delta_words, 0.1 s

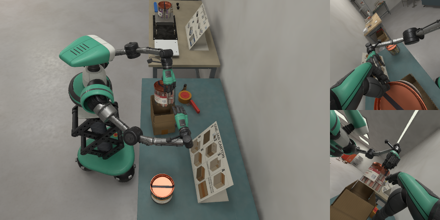R 106 1128 887, -16 64 75, -14 -76 63, 96, tips 15 -12 123, 21 106 124, 4 107 125, -13 107 122, -28 105 102. L 43 1033 1024, -1 100 5, -18 -5 98, 0, tips 15 -39 124, 21 -53 126, 4 -56 123, -12 -52 121, -28 -52 109. Base. Camera 2209, 3 77 64, 100 -4 0

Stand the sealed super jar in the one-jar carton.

R right 0 close 1t500500500i500500500m500500500l500500500 L left 7 down 11 near 2 tipaway 0 close 1t508467482i498521490m500502499r500502499l500500500 B500500500
